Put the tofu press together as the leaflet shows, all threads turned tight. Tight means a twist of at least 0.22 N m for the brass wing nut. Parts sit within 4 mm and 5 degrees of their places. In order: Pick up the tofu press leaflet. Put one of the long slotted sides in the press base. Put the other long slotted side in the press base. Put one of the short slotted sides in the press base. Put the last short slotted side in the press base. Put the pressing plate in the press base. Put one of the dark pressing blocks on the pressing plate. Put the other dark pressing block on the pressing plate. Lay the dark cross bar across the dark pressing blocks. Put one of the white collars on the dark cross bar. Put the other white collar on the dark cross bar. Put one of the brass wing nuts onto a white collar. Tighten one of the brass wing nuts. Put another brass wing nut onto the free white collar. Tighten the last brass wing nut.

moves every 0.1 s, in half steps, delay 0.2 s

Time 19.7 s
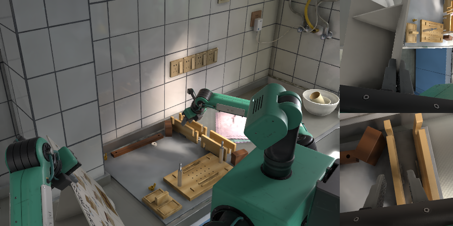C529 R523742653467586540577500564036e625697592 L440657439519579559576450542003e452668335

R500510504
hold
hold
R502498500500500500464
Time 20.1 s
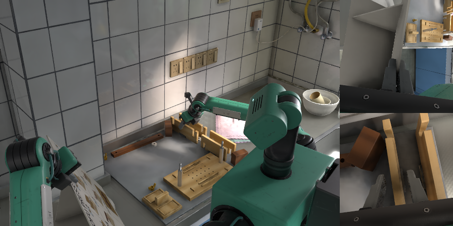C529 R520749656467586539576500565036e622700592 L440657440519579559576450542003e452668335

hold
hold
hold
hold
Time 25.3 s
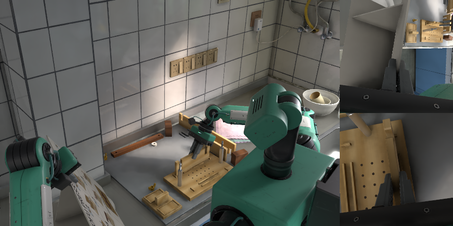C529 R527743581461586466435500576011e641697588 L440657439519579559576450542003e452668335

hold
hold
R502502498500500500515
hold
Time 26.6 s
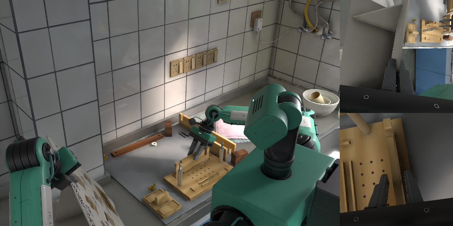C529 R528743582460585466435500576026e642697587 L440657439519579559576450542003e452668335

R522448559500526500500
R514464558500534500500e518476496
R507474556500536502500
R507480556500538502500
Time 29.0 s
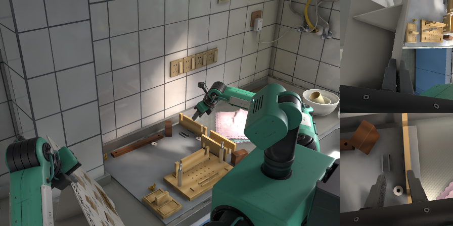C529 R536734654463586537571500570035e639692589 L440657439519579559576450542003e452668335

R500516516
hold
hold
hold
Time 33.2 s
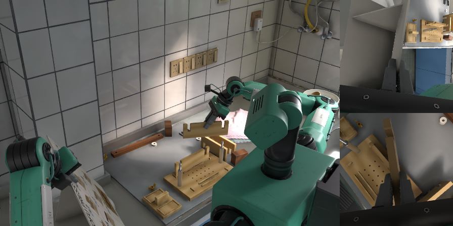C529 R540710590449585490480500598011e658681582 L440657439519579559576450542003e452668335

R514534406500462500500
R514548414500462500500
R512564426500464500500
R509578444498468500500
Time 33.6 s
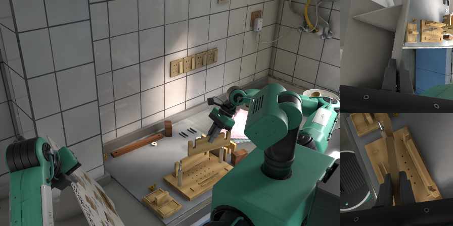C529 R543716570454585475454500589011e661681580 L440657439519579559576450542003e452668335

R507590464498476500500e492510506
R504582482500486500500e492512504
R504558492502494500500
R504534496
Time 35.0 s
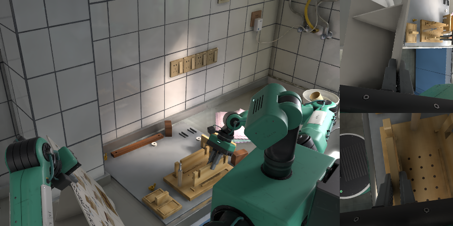C529 R545740559460585465435501576011e660685581 L440657439519579559576450542003e452668335

R502508498
R502508500
R502504500
R502506500
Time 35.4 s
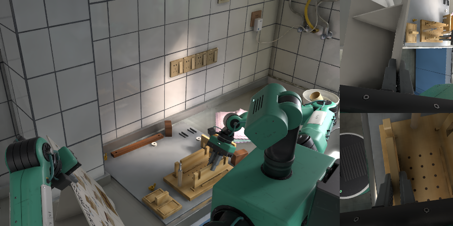C529 R545742559460585465435500576011e660685581 L440657439519579559576450542003e452668335

R502508498
R502506498
hold
hold
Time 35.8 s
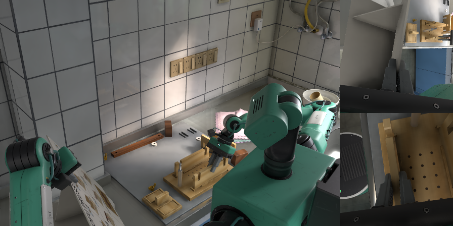C529 R545744560460585465435501576011e660685581 L440657439519579559576450542003e452668335

hold
R502498500502500500515
hold
hold
hold
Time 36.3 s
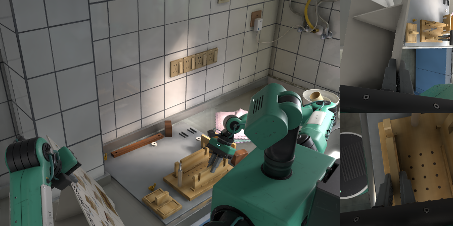C529 R545744559460585466435500576022e659685581 L440657439519579559576450542003e452668335

R506492502
R514476508
R528460519500504500500
R543446529498510500500
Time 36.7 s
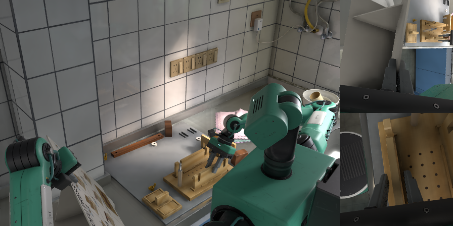C529 R546743560460585466435500576026e660685581 L440657440519579559576450542003e452668335

R551450535498520500500
R547464535500530500500
R539480531500536498500
R535486529500536498500
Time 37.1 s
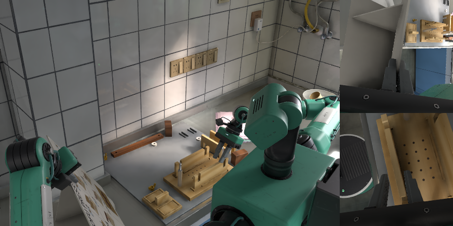C529 R553734566458585468441501581026e668677575 L440657440519579559576450542003e452668335

R535490531500536498500
R535490533500538498500
R535490535498538498500
R531490539500538498500
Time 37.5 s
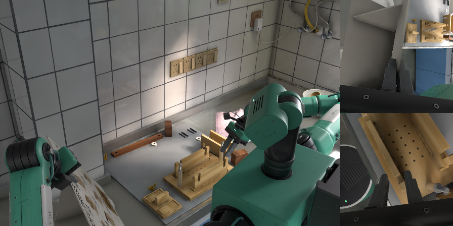C529 R561731573452586482467501594026e677668567 L440657440519579559576450542003e452668335

R527492543500538498503
R523494545500536498500
R519496547500536498503e510498490
R515498548500538498500e502502498
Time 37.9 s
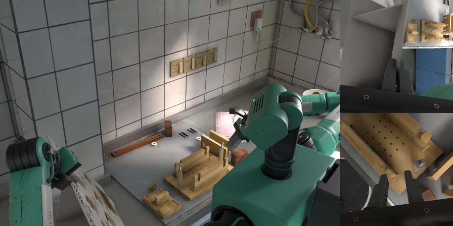C529 R567729582450587495494502600029e682661561 L440657439519579559576450542003e452668335

R511498550500538498500
R509500550500538498500
R505502550500538498504
R503504550500536498500
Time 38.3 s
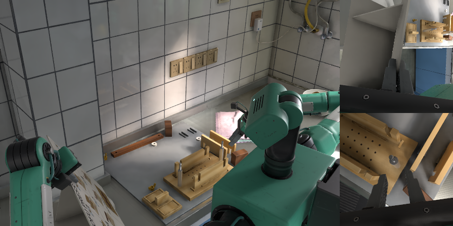C529 R570729592452587508521502598031e683660560 L440657440519579559576450542003e452668335

R503506550500536498500
R503506550500538500500
R501508548500538498500
R501508548500538498500
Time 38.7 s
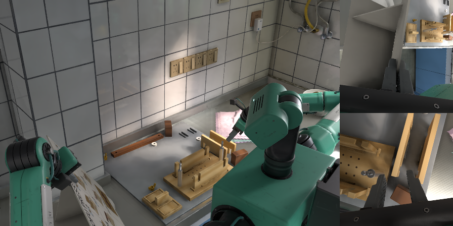C529 R570731603457588520546502589035e681662563 L440657440519579559576450542003e452668335

R499512550500538498500
R501518556500536498500
R499524552500528498500
R497530538500518500500
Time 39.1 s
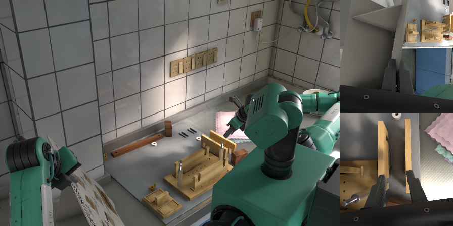C529 R570733613466589531568501573035e677667568 L440657439519579559576450542003e452668335

R497524520502508500500
R500512508
hold
R502498498
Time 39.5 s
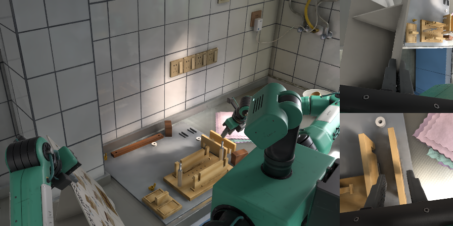C529 R569738621470589534576501565035e672672572 L440657440519579559576450542003e452668335

hold
R500506502
R496518508
R492530514
R490538518
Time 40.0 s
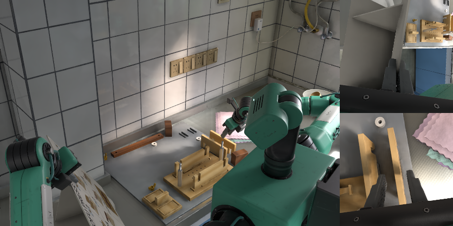C529 R569739621470589535576500565035e672673572 L440657439519579559576450542003e452668335

R490538516
R492528510
R496514504500500500500
R500504502
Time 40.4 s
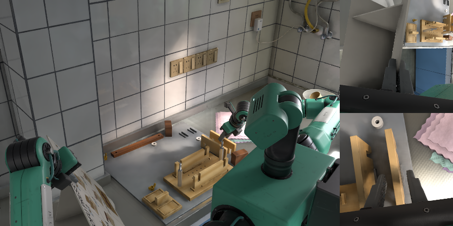C529 R567747624470589535576500565035e669677575 L440657440519579559576450542003e452668335

R502500500
hold
R500498498500500500465
hold
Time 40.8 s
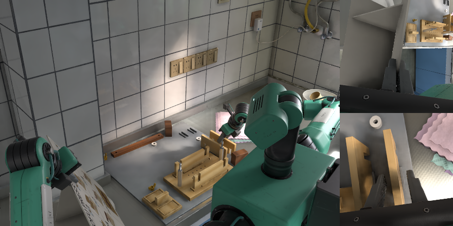C529 R566749625470589534576500565035e668678576 L440657440519579559576450542003e452668335

hold
hold
hold
hold
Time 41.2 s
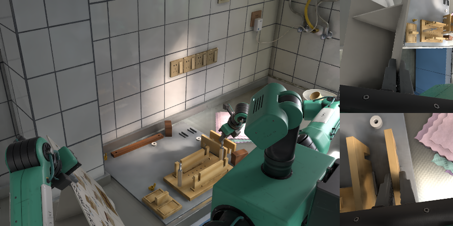C529 R566749625470589534576500565011e668678576 L440657440519579559576450542003e452668335

R502488498
R502472498
R502448494
R498422488
R495406474
R489400458
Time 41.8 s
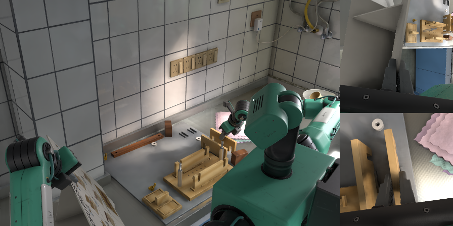C529 R566744625470589534576500565011e668677575 L440657440519579559576450542003e452668335

R486406442
R480414429
R472426421
R464440415
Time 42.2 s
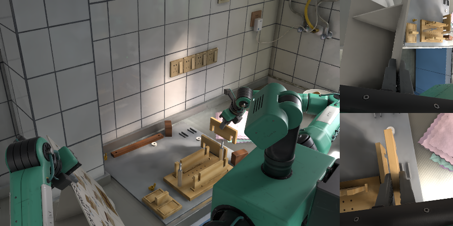C529 R564724617470589535576500565011e670674574 L440657440519579559576450542003e452668335

R460464409
R461492403
R466520411
R474544431
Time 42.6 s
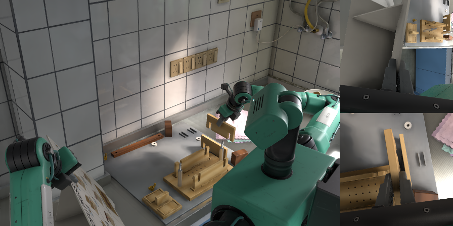C529 R557712600470589535576500565011e665678578 L440657439519579559576450542003e452668335

R485554458
R495550480
R500534492
hold
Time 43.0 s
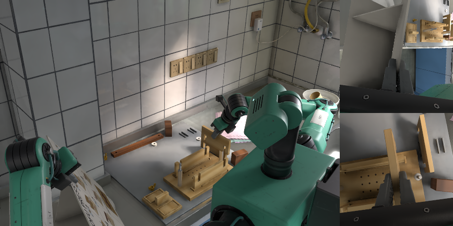C529 R551720585470589535576500565011e658684582 L440657439519579559576450542003e452668335

hold
R502498500
hold
hold
hold
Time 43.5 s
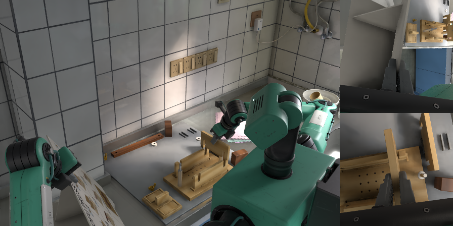C529 R551724585470589535576500565011e658685582 L440657439519579559576450542003e452668335

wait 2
R504506500
R504512500
R504514500
R504512500
R502514500
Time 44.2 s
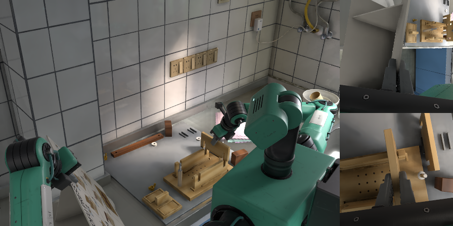C529 R551726585470589534576500565011e659685581 L440657439519579559576450542003e452668335

R502518498
R502528498
R502538500e498504500
R502544500e498506500
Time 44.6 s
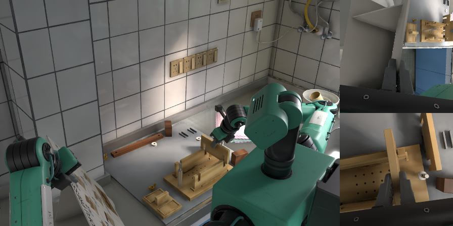C529 R551729585470589534576500565011e659685581 L440657439519579559576450542003e452668335

R502542500e496508500
R502542498e496510500
R502542500e496508502
R502530498
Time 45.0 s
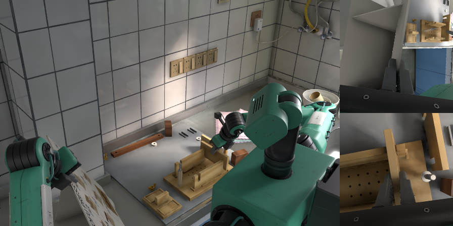C529 R551738585470589534576500565011e659686581 L440657439519579559576450542003e452668335

R502514500
R502504498
hold
hold
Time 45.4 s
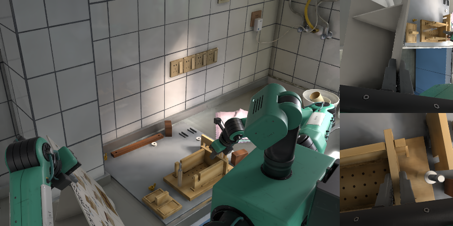C529 R551744585470589534576500565011e659687581 L440657439519579559576450542003e452668335

R502502500500500500515
hold
hold
R502498498
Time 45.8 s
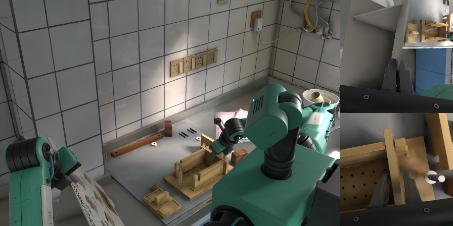C529 R551745585470589535576500565026e659687581 L440657439519579559576450542003e452668335

R502494496
R506482492
R510468488
R512452488
R506444496
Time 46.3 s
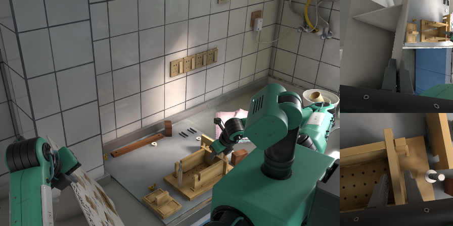C529 R551744584470589534576500565026e659687581 L440657440519579559576450542003e452668335

R490446518
R473456541500500500505
R470468565
R480480581
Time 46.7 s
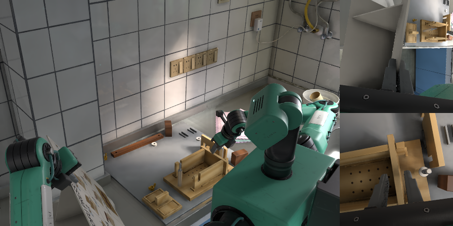C529 R552733584470589535576500565026e660685581 L440657439519579559576450542003e452668335

R502494592500500500503
R522506593498500500505
R538522585
R542534569
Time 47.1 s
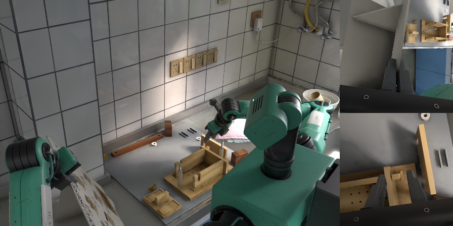C529 R547729600471589534576500565034e656686582 L440657440519579559576450542003e452668335

R529540545
R511536522
R502522508
hold
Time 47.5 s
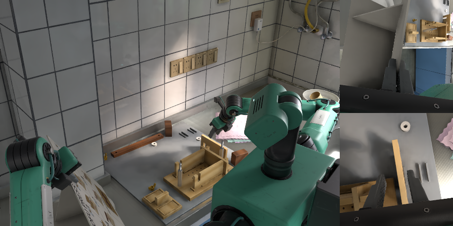C529 R554736615471590533576501565036e662683580 L440657439519579559576450542003e452668335

hold
hold
hold
R498512504
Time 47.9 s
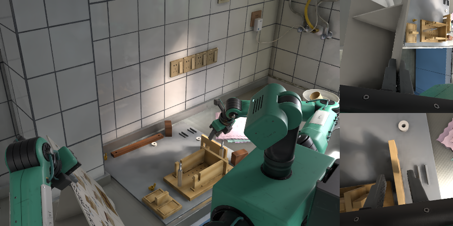C529 R554739616471590533576500565036e661684580 L440657440519579559576450542003e452668335

R494526510
R490538514
R488540516
R490532512
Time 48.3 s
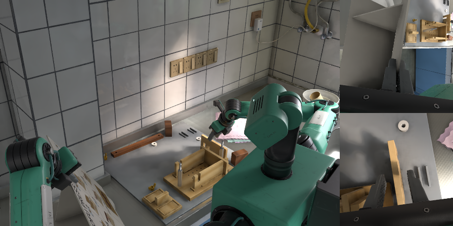C529 R553741617471590534576500565036e660685580 L440657439519579559576450542003e452668335

R494520506
R498510504
hold
R502498498
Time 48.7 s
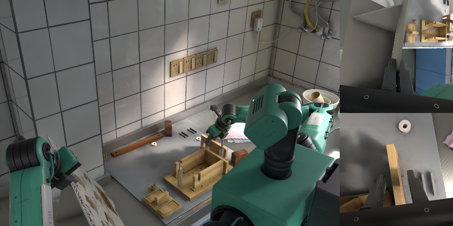C529 R551748620471590533576501565036e657688581 L440657440519579559576450542003e452668335

R502498498500500500464
R502498498
hold
hold
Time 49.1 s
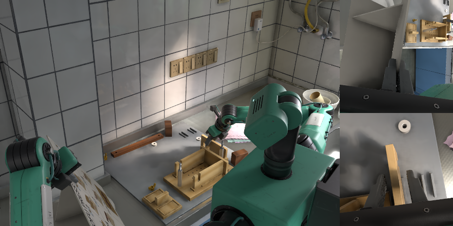C529 R551749620471590534576500565024e657689582 L440657440519579559576450542003e452668335

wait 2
R502496498
R502482498
R502464500
R502438498
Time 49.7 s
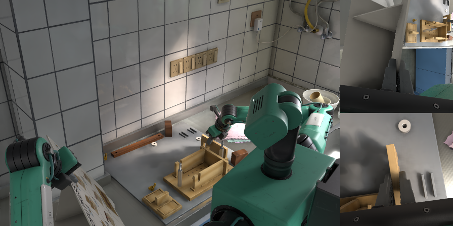C529 R551749620471590533576500565011e657689582 L440657440519579559576450542003e452668335

R500416498
R500400494
R498394488
R493396480
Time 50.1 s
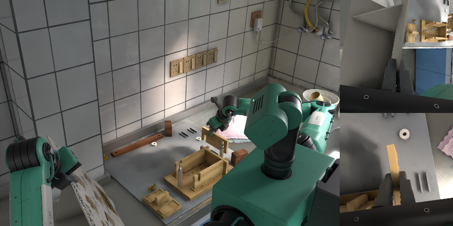C529 R551738620471590534576500565011e658686581 L440657440519579559576450542003e452668335

R487404472e478496513
R481424459e472500515
R475446447e466506517
R464470429e453512521
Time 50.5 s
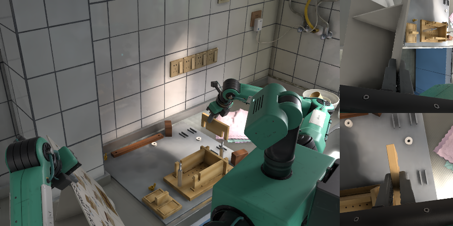C529 R549714616471589534576500565011e655685583 L440657440519579559576450542003e452668335

R456486417
R452502411
R454516409
R452522409
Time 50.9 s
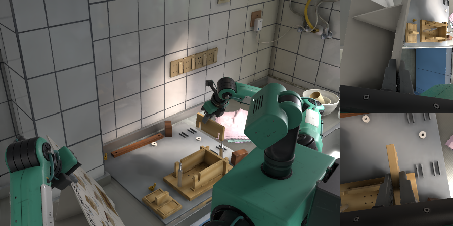C529 R541709601471589534576500565011e647686587 L440657440519579559576450542003e452668335

R450524411
R446524413
R444526414
R446530421
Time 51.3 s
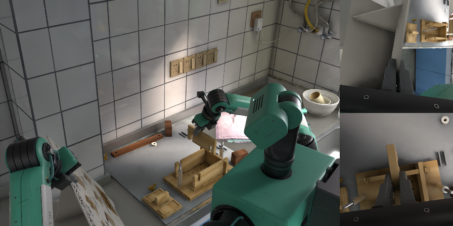C529 R530714582471589534576500565011e632693591 L440657439519579559576450542003e452668335

R454534431e420526502
R471534455e450520499
R487530478
R498518492
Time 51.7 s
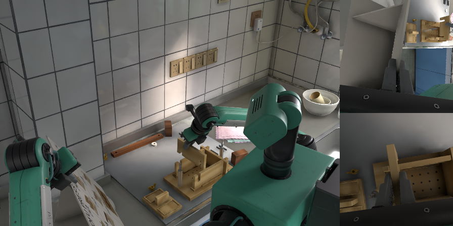C529 R519721567471589534576500565011e613700592 L440657439519579559576450542003e452668335

R502506498
hold
hold
R502504500
R504510498502500500500
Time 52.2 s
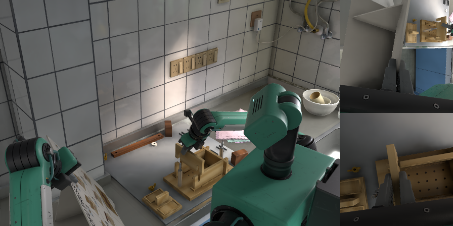C529 R518724565471589534576500565011e610702592 L440657439519579559576450542003e452668335

R504512498
R502512500
R502516500
R504520500
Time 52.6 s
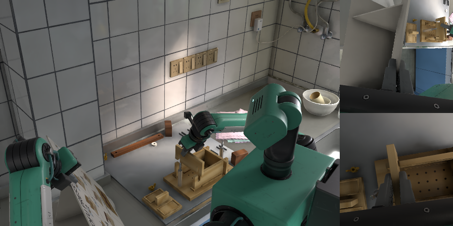C529 R518726565471589535576500565011e610703592 L440657439519579559576450542003e452668335

R504528500
R502538500
R502542500
R502544500
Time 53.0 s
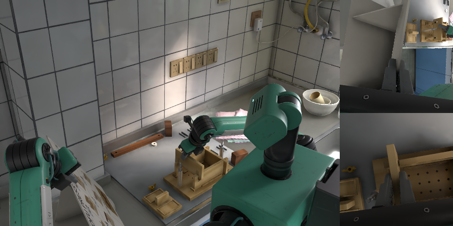C529 R518731565471589535576499565011e612705591 L440657439519579559576450542003e452668335

R502544500
R502540500
R502528498
R502514498
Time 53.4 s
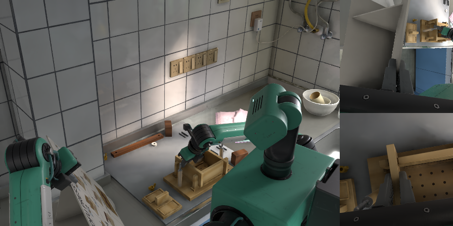C529 R518740565471589535576499565011e614709590 L440657439519579559576450542003e452668335

R502504500
hold
hold
R502500500500500500515
